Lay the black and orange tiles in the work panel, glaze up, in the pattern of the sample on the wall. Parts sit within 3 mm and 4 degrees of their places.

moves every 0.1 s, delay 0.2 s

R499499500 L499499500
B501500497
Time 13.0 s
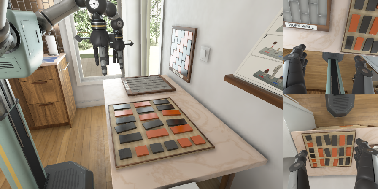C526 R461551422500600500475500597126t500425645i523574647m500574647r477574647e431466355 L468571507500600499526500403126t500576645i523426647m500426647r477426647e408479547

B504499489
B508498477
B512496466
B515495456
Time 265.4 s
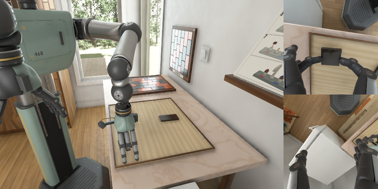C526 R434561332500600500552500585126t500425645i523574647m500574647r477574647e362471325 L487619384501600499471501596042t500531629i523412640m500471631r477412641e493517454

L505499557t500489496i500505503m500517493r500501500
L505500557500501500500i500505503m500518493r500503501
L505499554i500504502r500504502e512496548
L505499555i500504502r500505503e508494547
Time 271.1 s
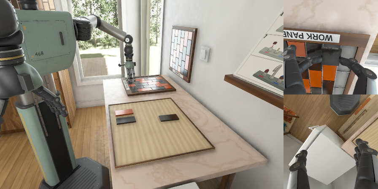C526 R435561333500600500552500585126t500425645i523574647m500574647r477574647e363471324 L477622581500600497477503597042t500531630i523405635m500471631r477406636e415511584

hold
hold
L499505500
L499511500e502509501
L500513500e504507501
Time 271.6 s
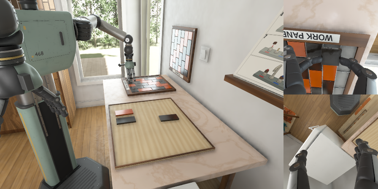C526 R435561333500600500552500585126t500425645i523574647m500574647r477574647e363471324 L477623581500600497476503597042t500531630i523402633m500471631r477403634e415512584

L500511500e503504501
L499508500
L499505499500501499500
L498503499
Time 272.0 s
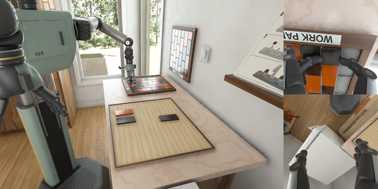C526 R435561333500600500552500585126t500425645i523574647m500574647r477574647e363471324 L477628581500600497476503597042t500531630i523402633m500471631r477403634e417514584

L498502500
hold
hold
L499501500t500491497i500498498m500514495r500498499
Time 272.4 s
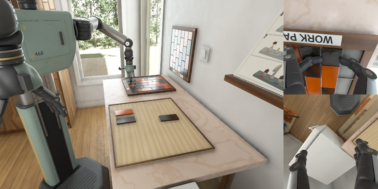C526 R434561333500600500552500585126t500425645i523574647m500574647r477574647e363471324 L477629581501600497477503597042t500531630i523402633m500471631r477403634e417515584

Lt500497499i500499499m500505499r500499499
L499500500t500501500i500499500m500500501r500501500
Lm500499500r500501500
Lt500501500m500498500
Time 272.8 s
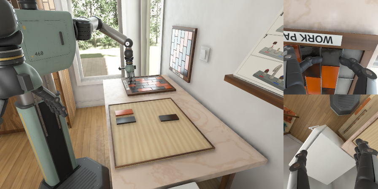C526 R435561333500600500552500585126t500425645i523574647m500574647r477574647e363471324 L477629581501600497477503597042t500532630i523402633m500472631r477402633e417515584

Lt500502500i500500501r500499500
L499499500t500503500i500502502m500496501r500498499
L499493500t500504500i500502502r500499500
L499487498t500503500i500501500m500496501r500502501
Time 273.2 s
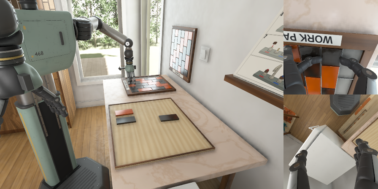C526 R435561333500600500552500585126t500425645i523574647m500574647r477574647e363471324 L477629581501600497477503597045t500533630i523401633m500470631r477401632e417515584

L499481493t500501500i500498498m500499500r500499500
L502478485t500499499i500496496r500497498
L505483471500500499500i500493494m500501499r500495496
L509490458t500498499e508503501
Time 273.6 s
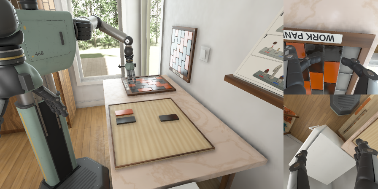C526 R435561333500600500552500585126t500425645i523574647m500574647r477574647e363471324 L478622578501600497477503597050t500535630i523404635m500468631r477402633e415512584

L511496451501500499500i500493494e516509501
L511499449501499499500t500499500i500496497
L510499449500499499500
L509499447500500498500
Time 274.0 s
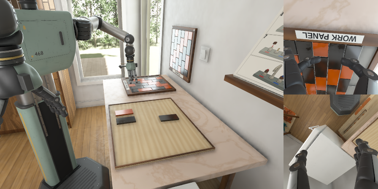C526 R435561333500600500552500585126t500425645i523574647m500574647r477574647e363471324 L483620558503600499477502597047t500533629i523398630m500468631r477398630e421514584

L508499448
L507499448500500499500r500500499
L506499448501500499500
L505499446501500498500r500499499
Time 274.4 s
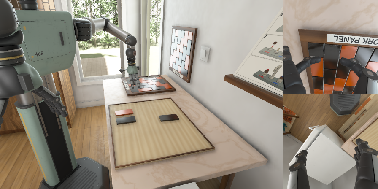C526 R435561333500600500552500585126t500425645i523574647m500574647r477574647e363471324 L487620536505600499476502597047t500533629i523397629m500468631r477398630e437517582

L504499447
L502499448500500499500
L500499448500500499500
L499499447500500498500
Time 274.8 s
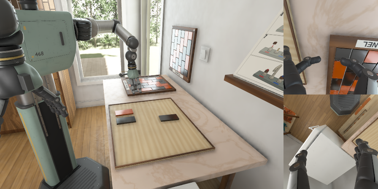C526 R435561333500600500552500585126t500425645i523574647m500574647r477574647e363471324 L489620513507600500476501597047t500533629i523397629m500468631r477397629e458520574

L498499446e553509459
L497499447500499499500e551506453
L496499447501499498500e550504446
L493500446e547501438
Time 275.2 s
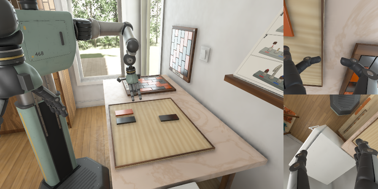C526 R435561333500600500552500585126t500425645i523574647m500574647r477574647e363470324 L489620490509600501476501597047t500533629i523397629m500468631r477397629e480524557

L492501447e541490435
L492503448500500499500e534484429
L491506449500500498500e527483426
L490509449e521491427
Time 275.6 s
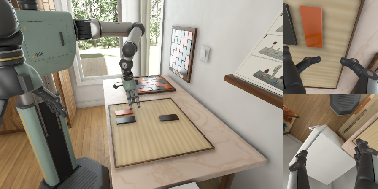C526 R435561333500600500552500585126t500425645i523574647m500574647r477574647e362471324 L487621466510599502476500597047t500533629i523397629m500468631r477397629e499521528

L490510451500500499500
L490510454501500499500
L491507462
L493505472e500499465
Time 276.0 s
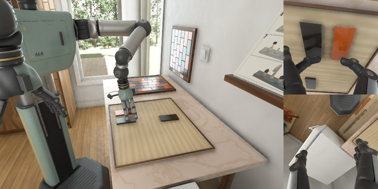C526 R434561333500600500552500585126t500425645i523574647m500574647r477574647e362471324 L483626445513599504475499597047t500533629i523397629m500468631r477397629e504520499

L496502485e500493479
L498499494e500493488
L499500499e500496494
hold
